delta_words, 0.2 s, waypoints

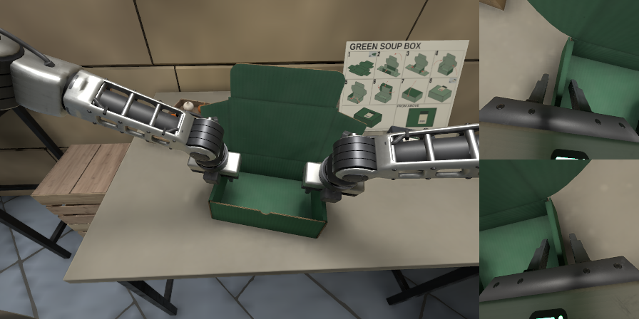R 198 425 305, 8 92 37, 98 -1 -20, 40. L -47 427 354, 7 92 37, 98 1 -20, 40. Base. Head 11 46. Camera 480, 0 72 70, 100 0 0

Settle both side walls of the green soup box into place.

R down 1 tipaway 0 L right 0 tipaway 0 B500500500 E500499
